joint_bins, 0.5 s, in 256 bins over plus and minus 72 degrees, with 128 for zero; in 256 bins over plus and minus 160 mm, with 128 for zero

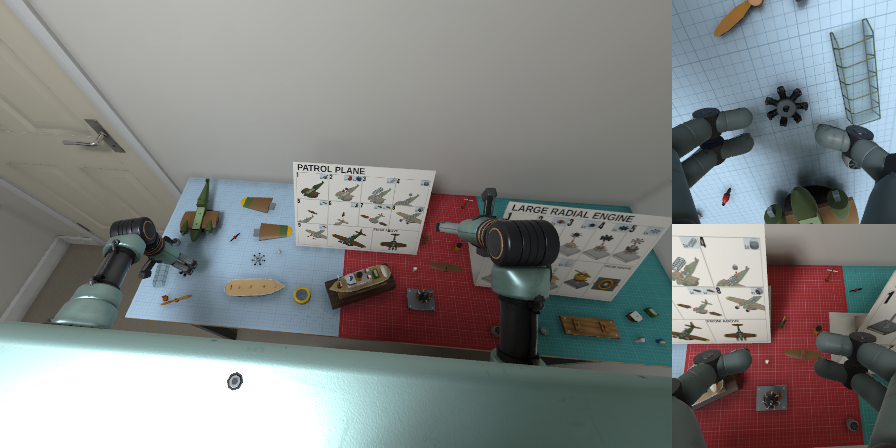R joints -10 7 136 2 -88 92, 459 -264 318, 60 -5 -80, 1 -100 8, 48, tips 0 -34 129, 12 32 130, -12 31 131. L joints 4 35 63 36 -70 -122, 404 526 52, 4 3 -100, 28 96 3, 48, tips 0 33 130, 12 -32 131, -12 -32 131. Torso joints 937. Base. Camera 119 6 863, 51 4 -86, 8 -100 0

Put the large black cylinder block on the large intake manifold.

128 128 128 128 128 128 97 128 128 128 128 128 128 128 128 128 141 122 102 125 135 88 96 128 128 128 128 128 128 128 128 128 128 128 128 128
